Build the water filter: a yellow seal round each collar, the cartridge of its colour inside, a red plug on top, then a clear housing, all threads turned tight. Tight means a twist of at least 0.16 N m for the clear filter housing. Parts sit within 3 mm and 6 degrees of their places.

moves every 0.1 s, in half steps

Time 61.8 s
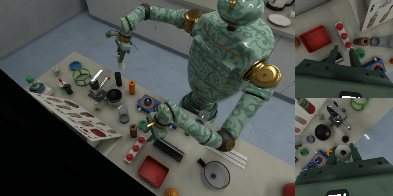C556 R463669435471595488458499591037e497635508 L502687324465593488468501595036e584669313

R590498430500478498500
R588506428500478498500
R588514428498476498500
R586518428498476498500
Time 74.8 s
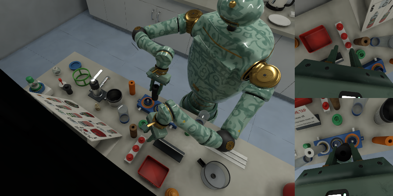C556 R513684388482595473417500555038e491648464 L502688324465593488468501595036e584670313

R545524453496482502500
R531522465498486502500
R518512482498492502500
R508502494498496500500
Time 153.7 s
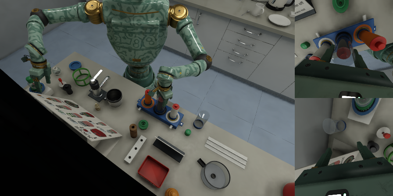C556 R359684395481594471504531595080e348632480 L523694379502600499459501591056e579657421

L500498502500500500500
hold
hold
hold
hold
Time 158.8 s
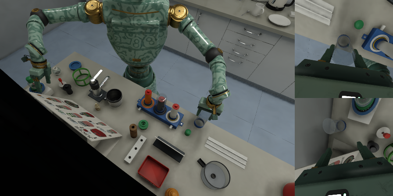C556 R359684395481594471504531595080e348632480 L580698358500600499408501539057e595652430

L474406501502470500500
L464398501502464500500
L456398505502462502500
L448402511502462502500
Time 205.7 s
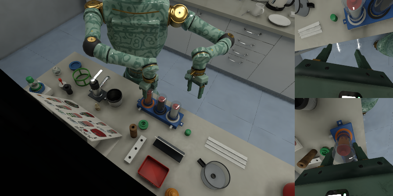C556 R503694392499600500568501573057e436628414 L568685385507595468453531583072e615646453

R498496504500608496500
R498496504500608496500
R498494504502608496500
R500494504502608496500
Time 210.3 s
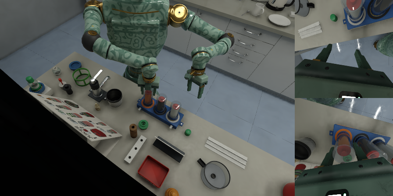C556 R503694392499600500599501485056e437622415 L568685385507594468453532583072e615646453

R500498500500540498500
R500498500502538498500
R500498500502528498500
R500498500500520498500
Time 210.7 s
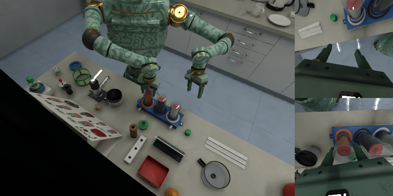C556 R503694392499600500593501462056e437620415 L568684385507594468453532582072e615646453

R500498500500516498500
R500498500500514498500
R500500500500494500500
R500500500500490500500
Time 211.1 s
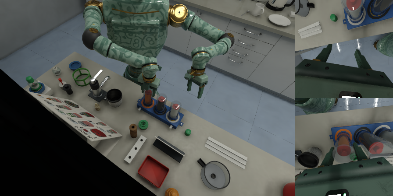C556 R503694392499600500591501458056e438619415 L568684385507594468453532582072e615646453

hold
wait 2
R500500500500498500516
hold
hold
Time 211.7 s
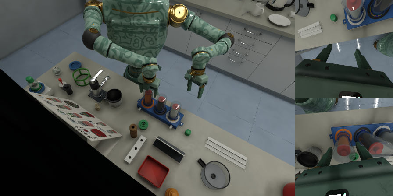C556 R503694392499600500592501460072e438619415 L568685385507594468453532583072e615646453

R500498502
hold
hold
hold
R498472502
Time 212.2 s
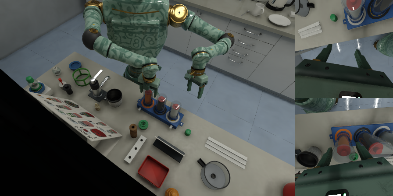C556 R503694392499600500592501461072e438619415 L568685385507594468453532583072e615646453

R498442502500498500500
R496422504500492502500
R490416508498484504500
R478420513496476502500
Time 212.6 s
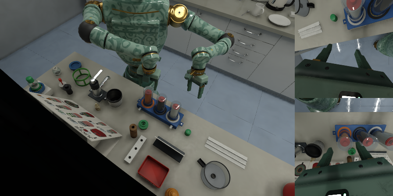C556 R501677393497600498595502468072e436610416 L568685385507594468453532583072e615646453

R465434519494468500500
R457450521490466498500
R455462521486468494500
R457472521484468490500
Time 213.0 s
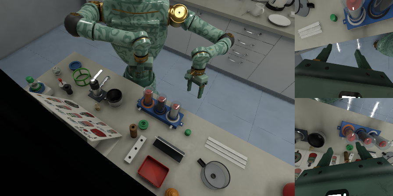C556 R493668396501600491599498489072e423603418 L568685385507594468453531583072e615646453

R459480521482470488500
R464486517482474488500
R472492515484478490500
R478494511488484492500
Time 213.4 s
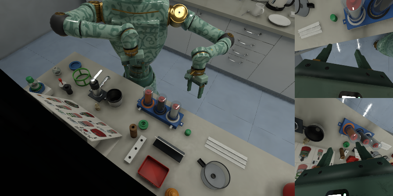C556 R485664400514597478599489512072e408604419 L568684385507594468453531583072e615646453

R484494508492488492500
R492496504496492496500
hold
hold
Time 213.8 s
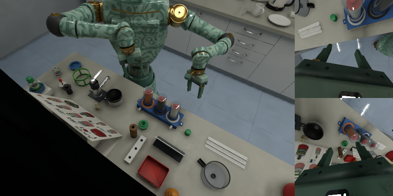C556 R484664401517595476598486517072e403605420 L568684385507594468453532583072e615646453

R500500502500502500500
hold
hold
hold
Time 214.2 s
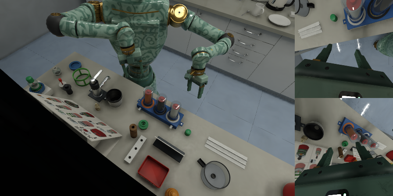C556 R484664401517595476598486516072e403605420 L568684385507594468453532583072e615646453

hold
hold
hold
hold
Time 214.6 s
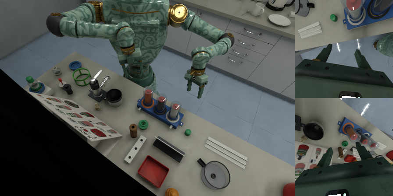C556 R484664401517595476598486516072e403605420 L568684385507594468453532583072e615646453

hold
hold
hold
hold
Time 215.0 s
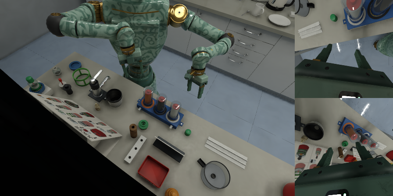C556 R484664401517595476598486516072e403605420 L568684385507594468453532583072e615646453

done
